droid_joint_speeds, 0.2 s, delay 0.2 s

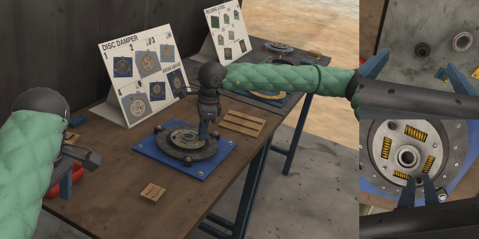R joints 113 85 -111 116 -88 91 8, 609 -557 54, 0 0 -100, 39 -92 0, 17. L joints 98 35 -84 102 98 -99 69, 754 71 176, 0 0 -100, 0 100 0, 110. Torso joints 571. Camera 406 534 707, 22 -85 -48, -94 -32 12

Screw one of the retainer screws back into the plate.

[-0.13, 0.00, 0.14, 0.00, -0.01, 0.01, -2.05, 0.85, 0.00, 0.00, 0.00, 0.00, 0.00, 0.00, 0.00, 0.00, 0.000]
